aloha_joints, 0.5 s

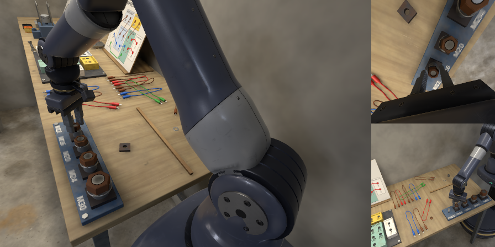R joints -13 51 75 0 54 156, 569 115 66, 1 0 -100, -59 80 0, 33. Torso joints 550. Base. Camera 14 225 483, 55 -59 -59, -65 -75 15
[-0.222, 0.884, 1.305, 0.001, 0.943, 2.725, 0.30, 0.550, 0.000, 0.000, 0.000]

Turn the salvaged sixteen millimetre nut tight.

[-0.222, 0.886, 1.298, -0.002, 0.952, 1.707, 0.30, 0.550, 0.000, 0.000, 0.000]
